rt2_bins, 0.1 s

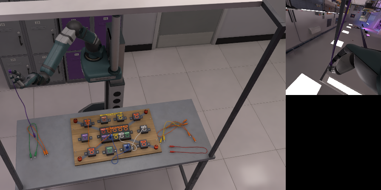R 528 514 684, 51 -5 86, 9 100 0, 1, tips 13 35 125, 16 58 125, 6 45 65. Base. Camera 265 1654 1846, -23 -60 -77, -97 24 10

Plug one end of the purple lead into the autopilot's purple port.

0 128 128 128 128 128 128 255 128 128 128 128 128 128 128 128 128 128 128 128
